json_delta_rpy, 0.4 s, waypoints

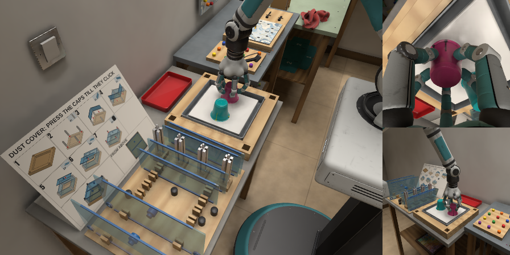R 518 -195 77, 0 0 -100, 8 100 0, 46, tips 0 -34 146, 31 -10 146, 18 25 145, -17 24 146, -30 -10 146. Base. Camera 239 626 777, 33 -59 -73, -87 -49 0

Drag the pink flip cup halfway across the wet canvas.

{"arm": {"position": {"x": 7.4, "y": 3.3, "z": 0.2}, "rotation": {"roll": -0.2, "pitch": -0.2, "yaw": 0.8}, "grip": 0.20, "thumb": {"thumb_x": 0.0, "thumb_y": 7.2, "thumb_z": -2.5}, "index": {"index_x": -11.2, "index_y": 3.5, "index_z": -4.4}, "middle": {"middle_x": -6.3, "middle_y": -8.1, "middle_z": -4.0}, "ring": {"ring_x": 6.9, "ring_y": -9.5, "ring_z": -4.7}, "little": {"little_x": 10.5, "little_y": 3.4, "little_z": -4.4}}, "base": {"forward": 0.0, "left": 0.2, "turn_left": 0.0}}
